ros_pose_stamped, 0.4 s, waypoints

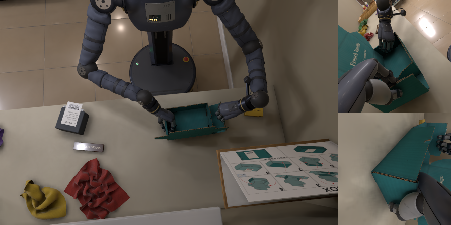R 571 -19 23, 70 -7 -71, -1 99 -11, 5, tips 13 39 123, 20 59 125, 4 58 124, -13 57 121, -27 58 109. L 529 255 109, 0 -5 -100, -7 100 -5, 0, tips 15 -37 126, 22 -50 125, 4 -52 124, -13 -53 121, -28 -56 110. Base. Camera 801 -30 1279, -24 2 -97, 10 100 0
right_pose: {position: {x: 0.5714, y: -0.0192, z: 0.0234}, orientation: {x: -0.028, y: 0.923, z: -0.049, w: 0.380}}
right_gripper: {position: 0.0050}
right_thumb: {thumb_x: 0.0132, thumb_y: 0.0385, thumb_z: 0.1229}
right_index: {index_x: 0.0199, index_y: 0.0585, index_z: 0.1246}
right_middle: {middle_x: 0.0042, middle_y: 0.0584, middle_z: 0.1244}
right_ring: {ring_x: -0.0126, ring_y: 0.0572, ring_z: 0.1212}
right_little: {little_x: -0.0271, little_y: 0.0579, little_z: 0.1086}
left_pose: {position: {x: 0.5295, y: 0.2546, z: 0.1087}, orientation: {x: -0.035, y: 0.999, z: -0.027, w: 0.000}}
left_gripper: {position: 0.0000}
left_thumb: {thumb_x: 0.0148, thumb_y: -0.0368, thumb_z: 0.1255}
left_index: {index_x: 0.0222, index_y: -0.0498, index_z: 0.1251}
left_middle: {middle_x: 0.0039, middle_y: -0.0518, middle_z: 0.1241}
left_ring: {ring_x: -0.0126, ring_y: -0.0527, ring_z: 0.1215}
left_little: {little_x: -0.0283, little_y: -0.0558, little_z: 0.1104}
base: {forward: 0.0000, left: 0.0000, turn_left: 0.000}

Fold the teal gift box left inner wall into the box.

right_pose: {position: {x: 0.5717, y: -0.0189, z: 0.0203}, orientation: {x: -0.029, y: 0.922, z: -0.050, w: 0.383}}
right_gripper: {position: 0.0007}
right_thumb: {thumb_x: 0.0119, thumb_y: 0.0540, thumb_z: 0.1168}
right_index: {index_x: 0.0200, index_y: 0.0487, index_z: 0.1210}
right_middle: {middle_x: 0.0046, middle_y: 0.0560, middle_z: 0.1225}
right_ring: {ring_x: -0.0120, ring_y: 0.0569, ring_z: 0.1203}
right_little: {little_x: -0.0268, little_y: 0.0575, little_z: 0.1094}
left_pose: {position: {x: 0.5333, y: 0.1808, z: 0.1252}, orientation: {x: -0.037, y: 0.996, z: 0.082, w: -0.004}}
left_thumb: {thumb_x: 0.0183, thumb_y: -0.0676, thumb_z: 0.1123}
left_index: {index_x: 0.0203, index_y: -0.0381, index_z: 0.1200}
left_middle: {middle_x: 0.0046, middle_y: -0.0476, middle_z: 0.1220}
left_ring: {ring_x: -0.0123, ring_y: -0.0492, ring_z: 0.1196}
left_little: {little_x: -0.0270, little_y: -0.0509, little_z: 0.1090}
base: {forward: 0.0001, left: 0.0000, turn_left: 0.000}
